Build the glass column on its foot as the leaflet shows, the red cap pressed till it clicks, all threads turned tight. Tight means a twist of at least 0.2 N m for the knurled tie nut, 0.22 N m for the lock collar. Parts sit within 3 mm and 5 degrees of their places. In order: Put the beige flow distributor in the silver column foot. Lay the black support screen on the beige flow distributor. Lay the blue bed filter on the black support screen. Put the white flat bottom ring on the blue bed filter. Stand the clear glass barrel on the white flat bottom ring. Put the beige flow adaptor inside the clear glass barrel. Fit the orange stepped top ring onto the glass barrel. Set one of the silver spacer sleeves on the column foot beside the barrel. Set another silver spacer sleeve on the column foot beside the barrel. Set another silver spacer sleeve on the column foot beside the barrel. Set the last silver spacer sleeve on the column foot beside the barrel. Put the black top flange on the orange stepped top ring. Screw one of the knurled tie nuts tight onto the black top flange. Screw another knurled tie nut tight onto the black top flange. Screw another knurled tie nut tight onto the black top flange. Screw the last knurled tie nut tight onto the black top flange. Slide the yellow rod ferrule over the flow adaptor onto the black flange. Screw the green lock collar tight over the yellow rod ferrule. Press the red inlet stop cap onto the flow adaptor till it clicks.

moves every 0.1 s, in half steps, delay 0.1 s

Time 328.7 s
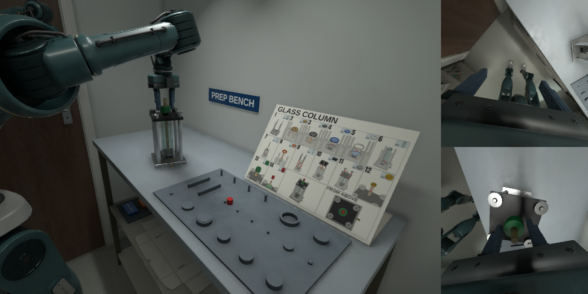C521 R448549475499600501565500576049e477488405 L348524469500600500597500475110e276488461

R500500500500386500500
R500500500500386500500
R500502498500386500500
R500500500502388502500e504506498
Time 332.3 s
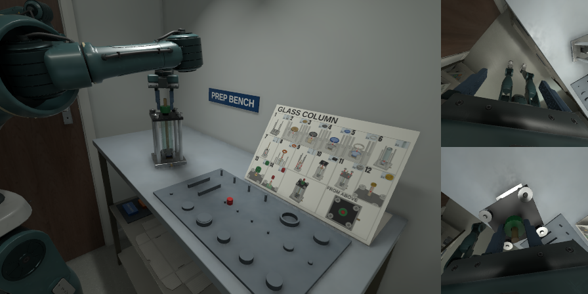C521 R448550475499600501600501504039e479498405 L348524469500600500597500475110e276488461

R500500500500614500500
R500500500500614500500
R500500500500614500500
R498500500500612500500
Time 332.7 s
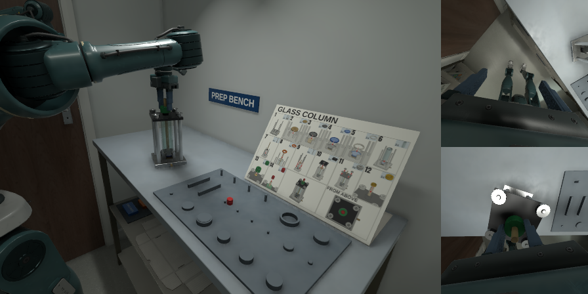C521 R448550475499600501572501431039e479497405 L348524469500600500597500475110e276488461

R498500500498612500500
R498500502498614500500e496488502
R498500502498614500500
R498500502498614500500
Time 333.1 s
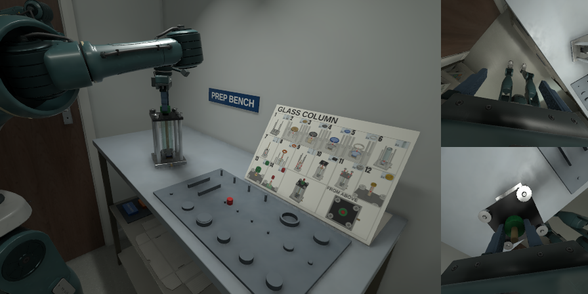C521 R448550475499600501499501400039e479496405 L348524469500600500597500475110e276488461

R498500502498612500500
R498500502498614500500
R498500502498614500500e496490502
R498500502500612502500
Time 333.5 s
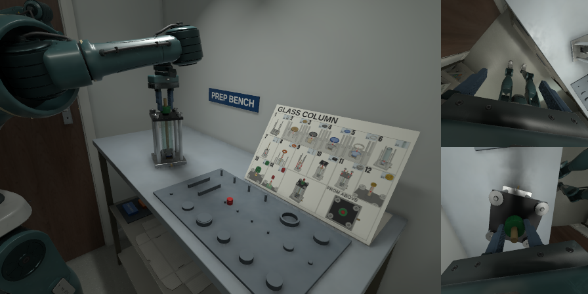C521 R448550474500600501426500433039e478495405 L348524469500600500597500475110e276488461

R498500504500606502500
R500500504500580502500
R500500504500554500500
R500500504500540500500
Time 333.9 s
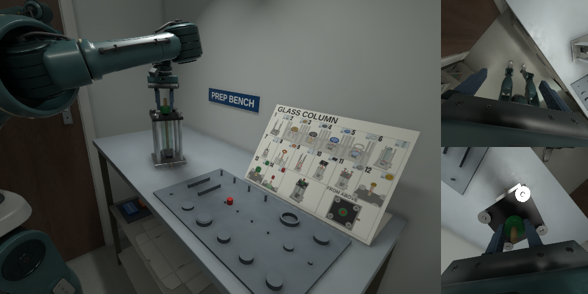C521 R448550474500600500400500499039e478493405 L348524469500600500597500475110e276488461

R500500504500538500500
R500500504500538500500
R500500504500544500500e498490498
R500500504500570500500
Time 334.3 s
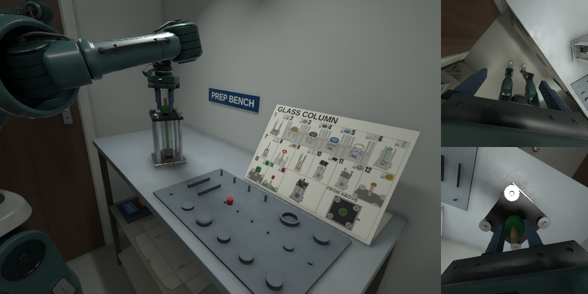C521 R448550474500600500404500527039e478493405 L348524469500600500597500475110e276488461

R500500504500596500500
R500500504500610500500
R500500504500614500500
R500500502500614498500e496486500
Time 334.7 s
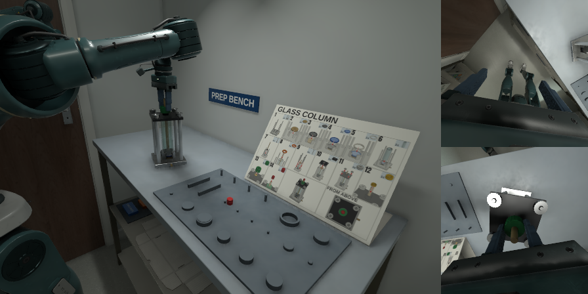C521 R447550474499600500438499579039e478491405 L348524469500600500597500475110e276488461

R500500502500612498500
R502498502500612500500
R502498502498614500500
R500498502498614500500
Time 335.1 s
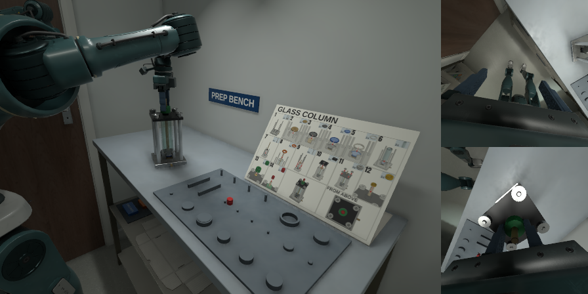C521 R447550475499600501516499599039e477489404 L348524469500600500597500475110e276488461

R500498502498604500500e492482502
R500498500498562500500
R500498500498522500500
hold
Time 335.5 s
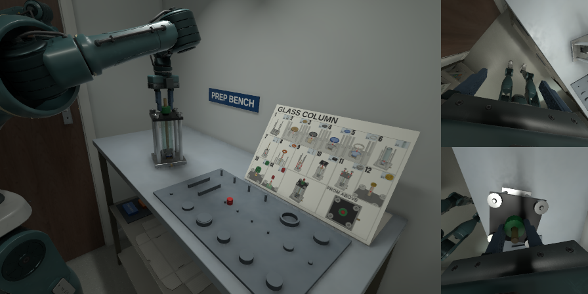C521 R448550475499600501574500567039e476487404 L348524469500600500597500475110e276488461

hold
R500498500500500500510
hold
hold
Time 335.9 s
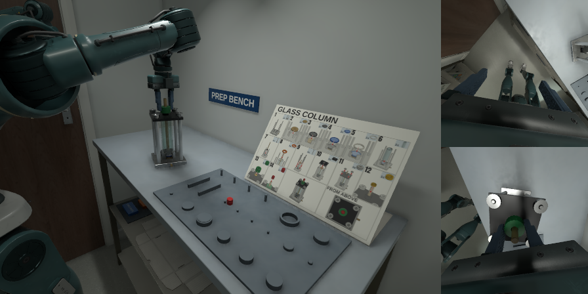C521 R448550475500600501575499566044e476487404 L348524469500600500597500475110e276488461

hold
R500502500498490500500
R500502500498452500500
R500500500500412500500
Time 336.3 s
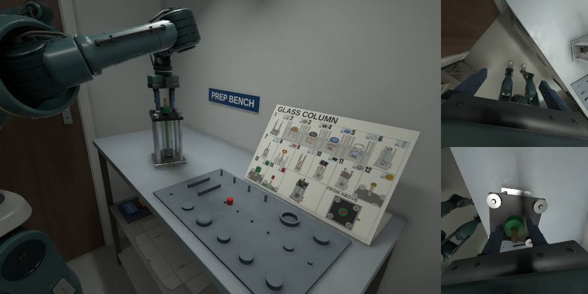C521 R448550475500600501573500568049e476487405 L348524469500600500597500475110e276488461

R500500500502392502500
R502500500500390502500
R500500500500388500500
R500500500502390500500
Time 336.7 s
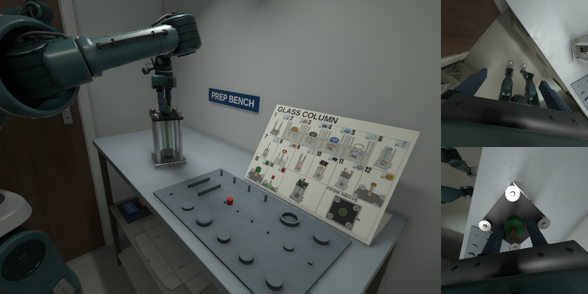C521 R448550475499600500512500599049e477490405 L348524469500600500597500475110e276488461

R500500500502390500500e502504500
R500500500500390500500
R500500500500390500500
R500500500500390500500
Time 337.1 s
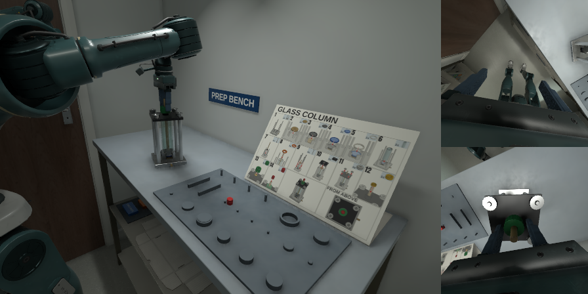C521 R448549475499600501437499577049e478491405 L348524469500600500597500475110e276488461

R500500500502388500500
R500500500502388500500
R500500500500390500500e500502500
R500500500500390500500
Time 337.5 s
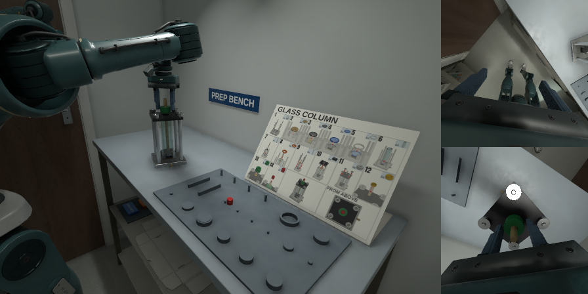C521 R448550475499600501400499508049e478494405 L348524469500600500597500475110e276488461

R500500500500390500500
R500500500500388500500
R500500500500390502500
R500500500500390502500e500500500
